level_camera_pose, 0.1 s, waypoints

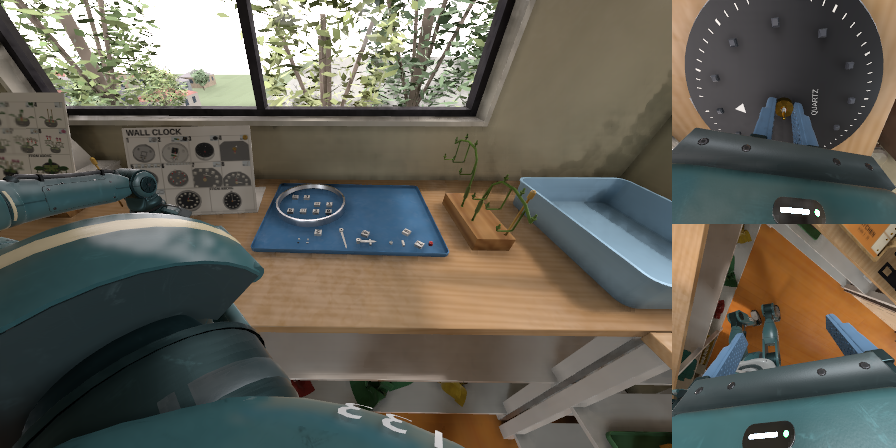R 447 85 -81, 0 100 0, 71 0 -71, 110. L -432 445 442, 0 100 0, -37 0 -93, 23. Base. Head 45 38. Camera 488, 0 62 79, 100 0 0
R612521230500600500571500429110 L392611361500600500463500407023 B500500500 E500500

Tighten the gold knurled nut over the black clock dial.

L392611361500600501440501420012
